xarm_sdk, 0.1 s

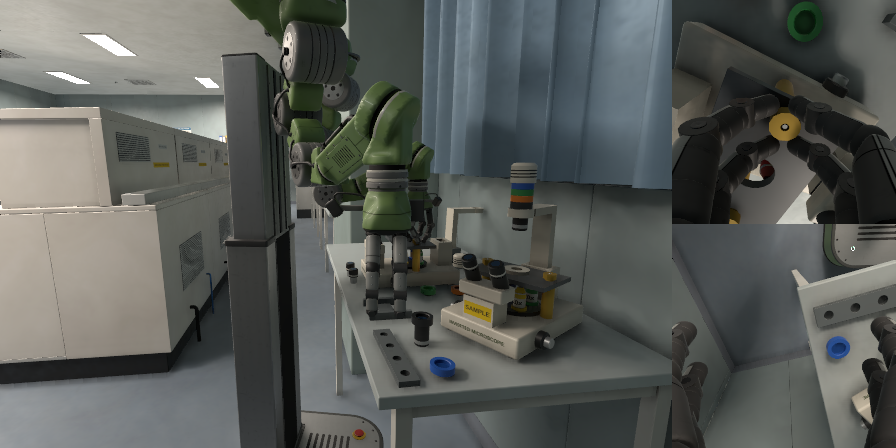R 232 -446 1006, 0 0 -100, 0 100 0, 126, tips 18 -74 147, 18 74 147, -18 74 147, -18 -74 147. L 328 147 957, 0 0 -100, -78 -63 0, 6, tips 18 11 147, 18 -12 147, -18 -11 147, -18 11 147. Base. Camera 231 -964 1195, -14 98 -17, 99 14 -2
right.set_servo_cartesian([231.9, -446.5, 1006.4, 179.9, -0.1, 180.0])
right.set_gripper_position(850)
right.move_thumb(18.4, -73.8, 146.7)
right.move_index(18.4, 73.7, 146.7)
right.move_middle(-18.4, 73.7, 146.7)
right.move_ring(-18.4, -73.7, 146.7)
left.set_servo_cartesian([327.7, 146.7, 956.9, -180.0, -0.1, -51.1])
left.set_gripper_position(41)
left.move_thumb(18.1, 10.5, 146.7)
left.move_index(18.4, -11.6, 146.7)
left.move_middle(-18.4, -10.9, 146.7)
left.move_ring(-18.4, 10.7, 147.0)
base.move(0.0, 0.0, 0.0)

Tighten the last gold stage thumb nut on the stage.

right.set_servo_cartesian([231.7, -446.5, 1006.5, 179.9, -0.1, 180.0])
left.set_servo_cartesian([327.3, 147.4, 951.6, -180.0, 0.0, -52.3])
left.set_gripper_position(0)
left.move_thumb(18.1, 5.7, 146.7)
left.move_index(18.4, -6.7, 146.7)
left.move_middle(-18.4, -6.0, 146.7)
left.move_ring(-18.4, 4.8, 147.0)
base.move(0.1, 0.0, 0.0)
